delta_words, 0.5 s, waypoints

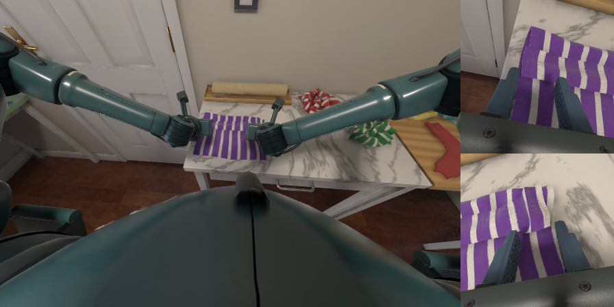R 113 400 395, 8 62 78, 99 0 -10, 40. L -105 398 421, 8 62 78, 100 -1 -10, 40. Base. Head 6 54. Camera 1301, 0 81 58, 100 0 0

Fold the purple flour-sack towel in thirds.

R left 5 up 38 near 49 tipnear 22 tipleft 2 close 6 L left 5 up 38 near 49 tipnear 22 cw 1 tipleft 2 close 6 B500500500 E500500
